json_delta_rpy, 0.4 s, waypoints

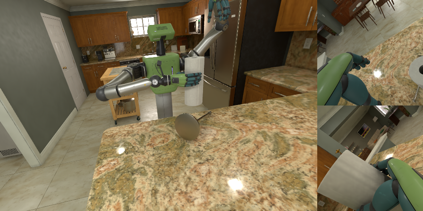R 428 91 1253, -39 92 1, 92 39 0, 93, tips 14 -6 124, 21 103 125, 4 102 126, -12 102 122, -28 105 101. L 395 239 1523, 0 0 -100, -100 -6 0, 96, tips 15 12 123, 21 -106 124, 4 -106 125, -13 -107 122, -28 -104 102. Camera 1229 -269 1483, -89 15 -44, 22 97 -10

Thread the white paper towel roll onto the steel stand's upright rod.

{"right": {"position": {"x": 63.9, "y": -43.6, "z": 68.3}, "rotation": {"roll": 0.8, "pitch": 0.2, "yaw": -7.5}, "grip": 0.82, "thumb": {"thumb_x": -0.1, "thumb_y": 21.7, "thumb_z": 0.8}, "index": {"index_x": -1.2, "index_y": -17.9, "index_z": 3.6}, "middle": {"middle_x": -0.2, "middle_y": -8.7, "middle_z": 0.3}, "ring": {"ring_x": 0.7, "ring_y": -6.2, "ring_z": 1.1}}, "left": {"position": {"x": 0.0, "y": 0.1, "z": 0.0}}}
